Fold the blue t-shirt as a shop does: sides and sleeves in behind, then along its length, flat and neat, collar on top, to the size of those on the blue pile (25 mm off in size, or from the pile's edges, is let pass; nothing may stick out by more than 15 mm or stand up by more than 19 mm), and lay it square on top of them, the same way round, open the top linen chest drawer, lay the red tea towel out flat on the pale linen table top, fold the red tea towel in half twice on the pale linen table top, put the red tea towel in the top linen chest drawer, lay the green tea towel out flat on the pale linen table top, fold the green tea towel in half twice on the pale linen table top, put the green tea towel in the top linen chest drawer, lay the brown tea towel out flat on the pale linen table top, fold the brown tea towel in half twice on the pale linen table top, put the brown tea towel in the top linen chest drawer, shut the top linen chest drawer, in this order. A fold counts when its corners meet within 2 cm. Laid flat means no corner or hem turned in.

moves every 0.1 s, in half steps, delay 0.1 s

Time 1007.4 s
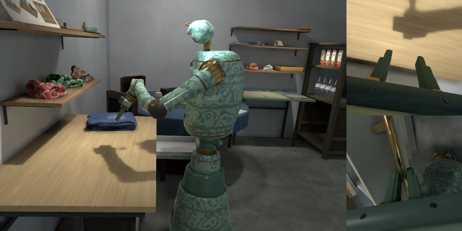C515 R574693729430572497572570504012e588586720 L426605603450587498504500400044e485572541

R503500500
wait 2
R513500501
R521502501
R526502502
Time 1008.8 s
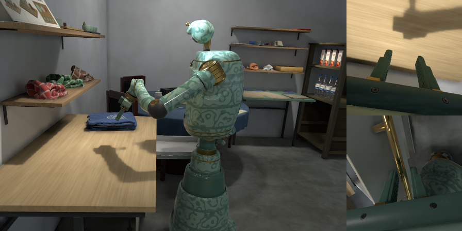C515 R579693729431572497572569504040e587589716 L426605603450587498504500400044e485572541

R499500499
hold
hold
R518486501
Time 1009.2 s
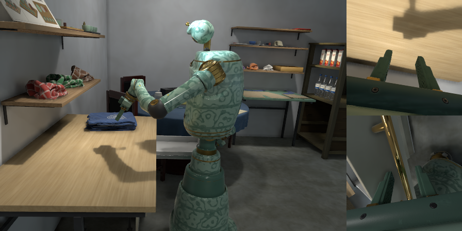C515 R579693729431572497572569503040e587589716 L426605603450587498504500400044e485572541

R535472500500500500504
R537462502
R526460502
R516454504500500494500e528430554
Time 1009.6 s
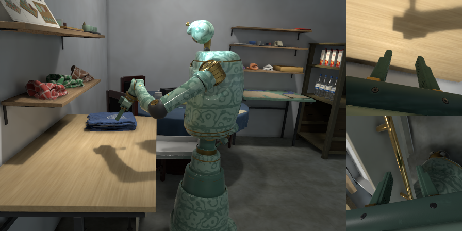C515 R586686729431572497572569503044e593581720 L426605603450587498504500400044e485572541

R506448506501500487500e524412570
R499442504502500483500e517402572
R494438506501500482500
R490438504501500482500e482416571
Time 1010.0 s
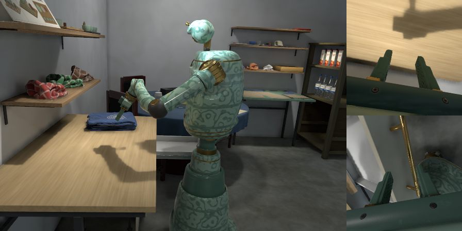C515 R586674731440580498580560504044e597561735 L426605603450587498504500400044e486572541

R487440505500502483500e439436585
R483442506499502480500e409450590
R476446511499500480500e402462578
R461450512499500480500e396464566
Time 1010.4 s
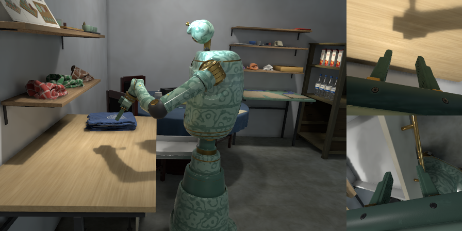C515 R583662732453588499588547504044e581549752 L426605603450587498504500400044e486572541

R447452516501502482500e385466557
R433454516501502482500e377468546
R423458518500500483500e371462534
R417458521500500483500
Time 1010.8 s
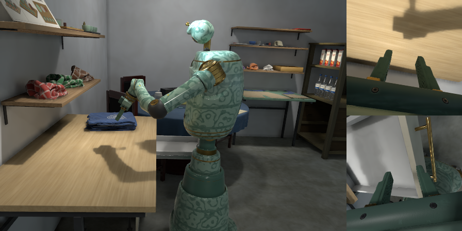C515 R569652735466594499594534503044e555542762 L426605603450586498504500400044e486572541

R414458521501500482500
R417460521501500482500e402432501 Le501500499
R419460522500500483500e414426492
R424460522500502483500e426426485
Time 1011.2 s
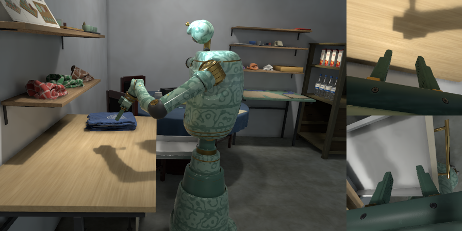C515 R551643740479598500598521503044e533527763 L426605603450587498504500400044e486572541

R430464519500500483500e422432478
R430464519500498483500e421436470
R435466519500498483500e428438465
R434464520500500483500e428440457
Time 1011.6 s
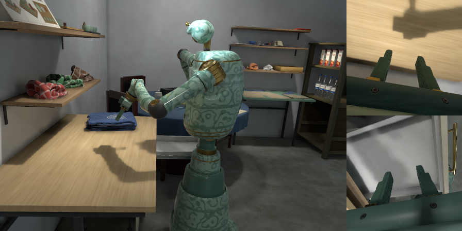C515 R537635744492600500600508503044e517513757 L426605603450587498504500400044e486572541

R438468519500500483500e437448456
R462480511500500489500
R486494503
hold
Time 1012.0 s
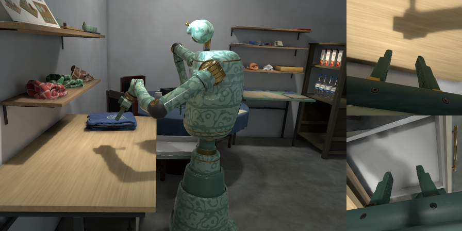C515 R528631746501600500600499502044e508506751 L426605603450587498504500400044e486572541

hold
hold
R500500497
R498500487496500502500
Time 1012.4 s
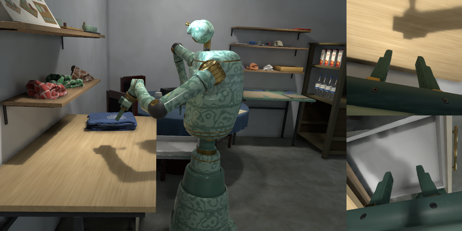C515 R528631746500600500600500502044e508506751 L426605603450587498504500400044e486572541

R498502473489502500500
R495502459483502500500
R491502445477500501500
R488500431472498501500
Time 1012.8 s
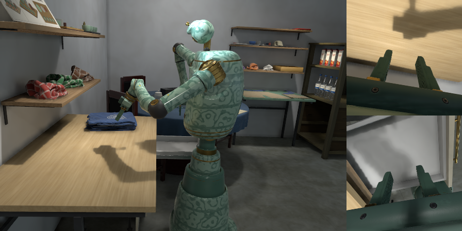C515 R527632738500599488600500501044e513506753 L426605603450587498504500400044e486572541

R484498421468494502500
R481496413465492502500
R478492407463488501500
R473488400465482502500e566540527
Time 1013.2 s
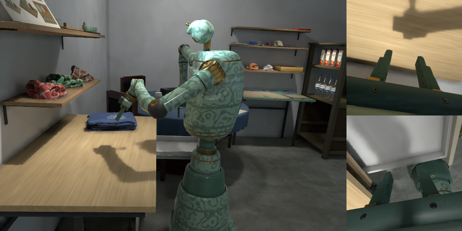C515 R523631720501593464600502507044e525510759 L426605603450587498504500400044e486572541

R471484400466474504500e560550524
R466482405469468506500e553564520
R462480412475464509500e541574514
R458482422483460512500e529578511
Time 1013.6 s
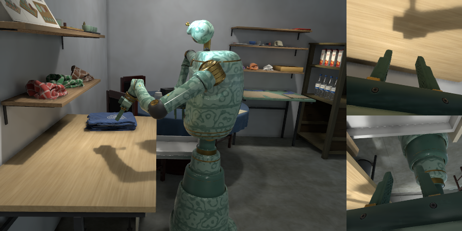C515 R516628700508584446596509528044e536522763 L426605603450587498504500400044e486572541

R452482435493456516500e511582505
R439484448505456521500
R424482461513458527500
R410478470519460532500e464572488
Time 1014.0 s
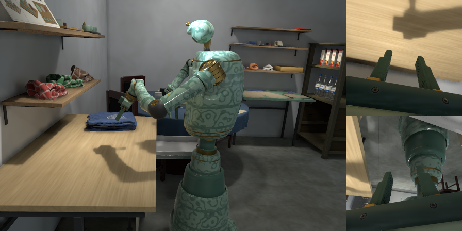C515 R503624689513586450580521556044e536539763 L426605603450587498504500400044e486572541

R396472479525466538500e453564483
R385462485529472542500e441554477
R378450489534478546500e434540476
R377436490534484549500
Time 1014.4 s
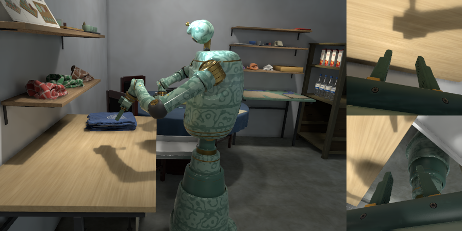C515 R479616685495595470558527577044e524551758 L426605603450587498504500400044e486572541

R382426493531492549500
R391420493527496547500
R404416494524498545500
R418418494519500541500e448494476
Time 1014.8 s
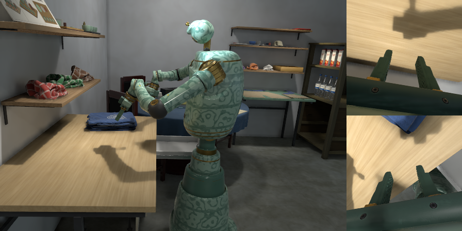C515 R455600683464592489544528585044e510555752 L426605603450587498504500400044e486572541

R435424493516502535500
R450436494512502528500
R467452497508502521500
R482472499505502513500
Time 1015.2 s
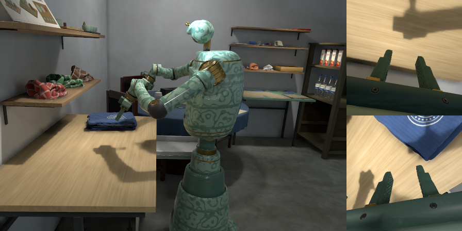C515 R443586682445583498539528588044e503553748 L426605603450587498504500400044e486572541

R493488499
R500498500500500503500
hold
hold
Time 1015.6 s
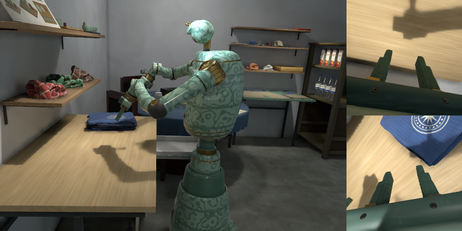C515 R442585682442582498539529588044e502553748 L426605603450587498504500400044e486572541

hold
B502503500
B506508500
B511514499
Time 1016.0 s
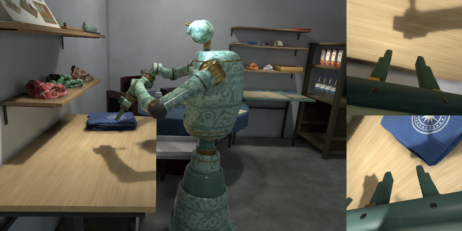C515 R442585681442582498539529588044e502553746 L426604602450586498504500400044e485572540

B516519499
B520524499
B523528500
B525530499
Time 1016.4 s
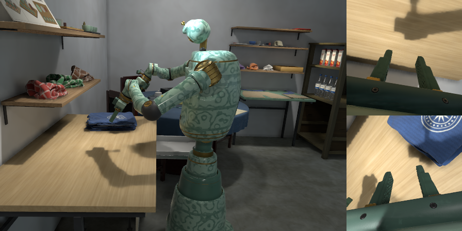C515 R434585671442582498539529588044e494553737 L417605592450587498503500400044e477572530

R500498497 B526532499
B527533499
B526532499
B524529499
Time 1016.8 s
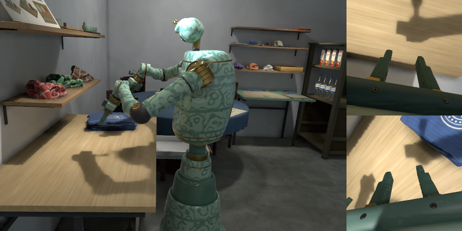C515 R423585657443582499539529587044e484553723 L407605579450587499503500400044e466572516

B522526499
B519522500
B514517500
B509511500
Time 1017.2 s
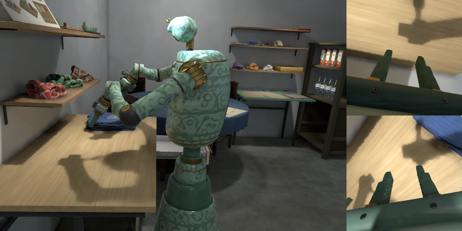C515 R415585647443582499539529587044e476553713 L399605569450587499503500400044e458572507

hold
hold
hold
hold
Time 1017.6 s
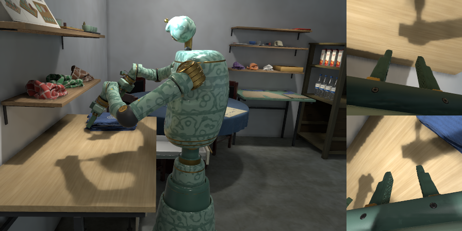C515 R415585646442582499539529587044e475553712 L398605568450587499503500400044e457572506

hold
hold
hold
R493480499504492507505 L499466501500502508505
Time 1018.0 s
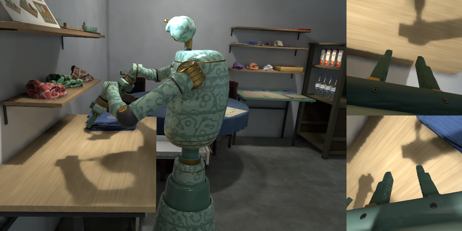C515 R415585646443582499539529587044e475553712 L398605568450587499503500400044e457572506

R483462495509482514511 L494434500500504517510
R476454494510478518500 L490420502501506520500
R472454492510478518505 L489424503501506520506
R466452490510478518500 L486426506501506523500
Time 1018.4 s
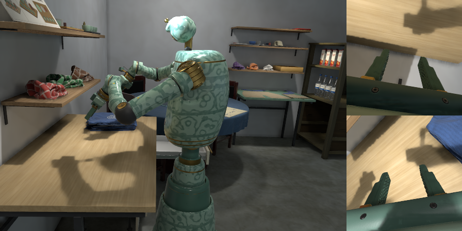C515 R410576645434575495523526594060e474551712 L396590568439579501499501400060e455567504

R463452487510478518505 L482426505501506523505
R459452486510478518500 L480426503501506520500
R457454484510478518505 L480428503501506520505
R456454483509478520500 L478430506501506523500
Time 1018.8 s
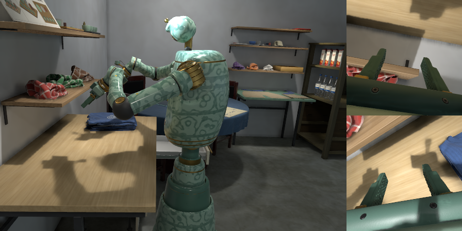C515 R401567642427567489504520598070e471550710 L392574569428569504495500400070e452562503

R453452483509478520507 L478432506499506521507
R449452482509478520500 L473430508501506520500
R444452477510476521507 L466432509502506518506
R437450471509474522500 L455434510503506517500
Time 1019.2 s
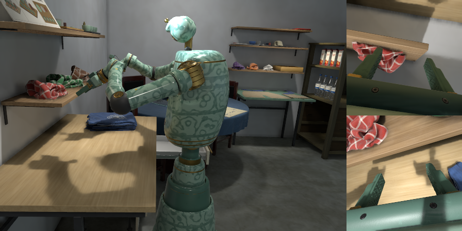C515 R390557638421558481485512598084e467549707 L386560571419558508490500400083e450556503

R430450466509474522506 L447436513503508517507
R424450464511474524500 L441436516502508518500
R428454465510476521500 L444444513503506517500
R456470477506484514500 L463462507503504511500
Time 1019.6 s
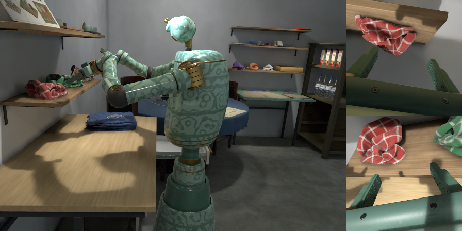C515 R374547631417547470466501594090e460549700 L374547574413548513486500401090e447550506

R484488491
L501496501500500503500
hold
R503500500
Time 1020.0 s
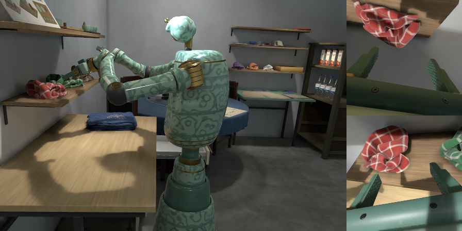C515 R372545629417546468463500593090e459549699 L372545574412545513485500401090e447549506

hold
hold
L501500499
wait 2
L500500500
hold
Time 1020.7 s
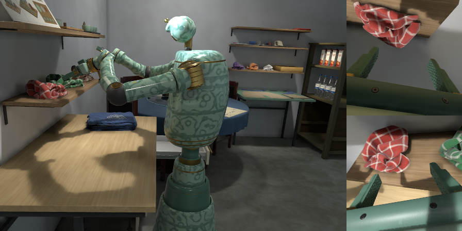C515 R372546629417546468463500593090e459549700 L372546574412545513485500401090e447549506

hold
R514504505499502499497 L479514502500496494491
R529510511498504496496 L456528505500490489482
R536514515500504494500 L451534508498488487500
R534514513500504494500 L455536507498488487491
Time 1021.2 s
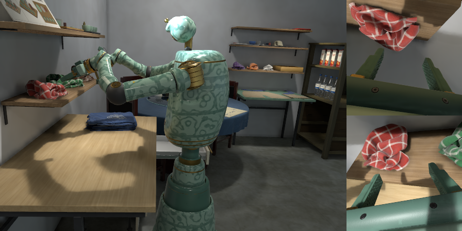C515 R376547631417547469465501594086e462549702 L365550575414550509490500401072e445548512

R536512512 L460536504500488489500
R534512510498504496495 L465534502500488489491
R534512513500504494500 L472532501498488487500
R534512513500504494500 L476532499500490489500
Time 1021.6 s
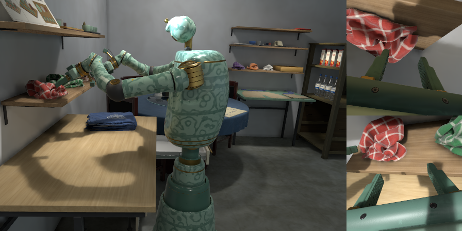C515 R383550634418549471468503595081e466549706 L357558575418558501498500400054e443547521

R536512512500504494500 L479534499501494493500
R536512512500504494496 L482534499
R536512512500502494500 L486534500
R534512513500504494500 L487532499500500500497
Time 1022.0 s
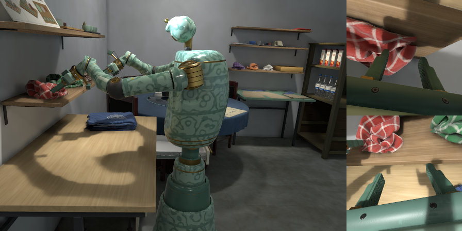C515 R391552636419552473471504596077e471548710 L352565575421562498502500400054e443548525

R534512513500504494500 L490528499
R534512510498504496495 L496524499
R534512513498504496500 L500520500
R534512513500504494500 L501516499
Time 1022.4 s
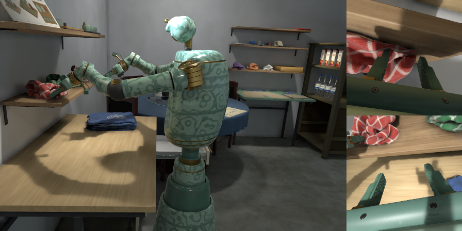C515 R398555639420554475474506596072e475547714 L351571575421562499502500400051e444550525

R534512513500504494500 L500512500
R533512512500504494500 L500510500
R519508507
R506504503500500497497
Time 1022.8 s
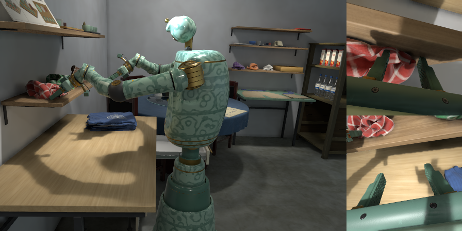C515 R405557642421557477477507597072e479546717 L351572575421561499502501400051e444550525

R500500500499500499497
R499498499500500500500
R499500499
hold
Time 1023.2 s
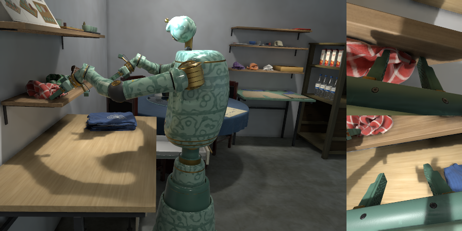C515 R405558642421557477477507597069e479546717 L351572575421561499502501400051e444550525

hold
hold
hold
R497500500
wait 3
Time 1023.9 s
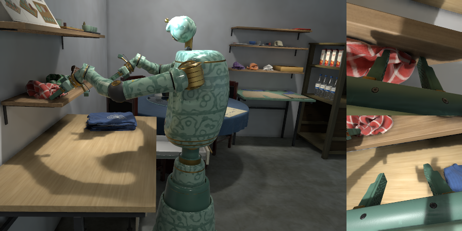C515 R405558642421557477477507597069e479546717 L351572575421561499502501400051e444550525

L500510500497500497493
L500508503497500497485
L500508503
L500506503499500499490
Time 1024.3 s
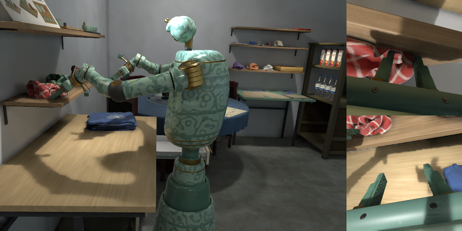C515 R405558642421557477477507597069e479546717 L351572576421561499502501400036e444550526

L500506503
L499506501499500499493
L500506503
L500506503499500499490
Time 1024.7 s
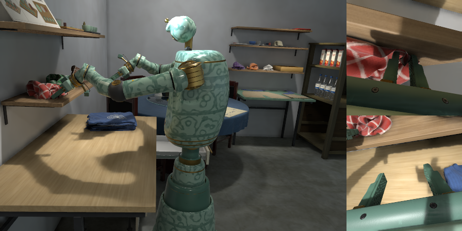C515 R405558642421557477477507597069e479546717 L351572577421561499502500400019e444550526

hold
L499506501500500497495
L499504501500500497495
hold
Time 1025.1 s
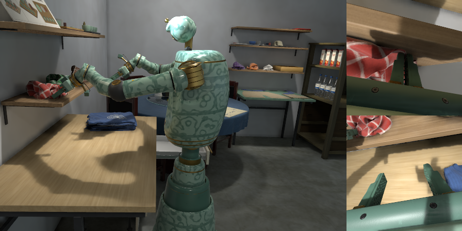C515 R405558642421557477477507597069e479546717 L350572577421561498502500400004e444550527

L501502501
hold
hold
L500500500
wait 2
L504480498
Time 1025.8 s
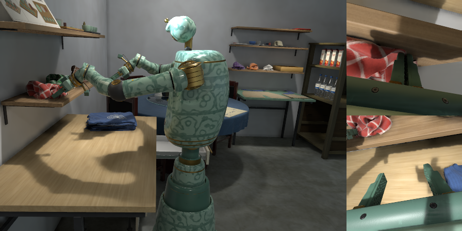C515 R405558642421557477477507597069e479546717 L350572577421561498502500400003e443550527

L508460497
L517448494
L522448491
L525448491
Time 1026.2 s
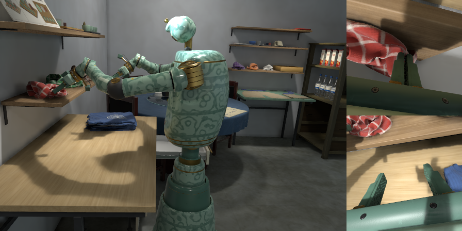C515 R404558642421557477477507597069e479546717 L353563576421562499502500400003e443547525

L531448491
L539448488499500504500
L549446486499500510500
L562446484500498511500
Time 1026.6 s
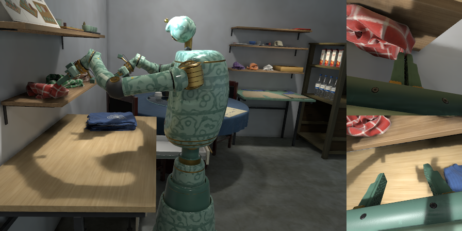C515 R404558642421557477477507597069e479546717 L362552574419559499502500400003e443546519

L573448484500498511500
L580448482500500511500
L584446481500500511500e508510474
L579448481499498510500
